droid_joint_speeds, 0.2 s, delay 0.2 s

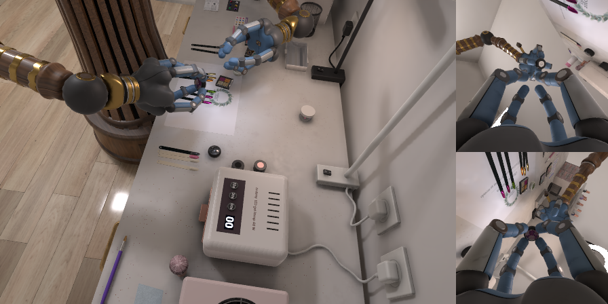R joints 59 50 -96 88 116 -57 -60, 652 -52 893, 0 92 -39, 37 36 85, 29, tips 0 -25 179, 24 -1 178, 0 24 179, -25 0 178. L joints 60 28 -74 77 117 -80 -104, 633 72 910, -1 -100 -1, 17 1 -99, 26, tips 0 23 179, 23 0 179, 0 -23 179, -22 0 179. Torso joints 392. Camera 1131 -360 1442, -40 38 -84, 61 79 7

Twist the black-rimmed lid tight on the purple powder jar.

[-0.06, -0.37, 0.17, -0.21, 0.34, -0.18, -0.38, 0.93, 0.000, 0.000, 0.000, 0.000, 0.000, 0.000, 0.000, 0.000, 0.000, 0.000, 0.000, 0.000, 0.00, 0.00, 0.00, 0.00, 0.00, 0.00, 0.00, 0.87, 0.000, 0.000, 0.000, 0.000, 0.000, 0.000, 0.000, 0.000, 0.000, 0.000, 0.000, 0.000, 0.001]
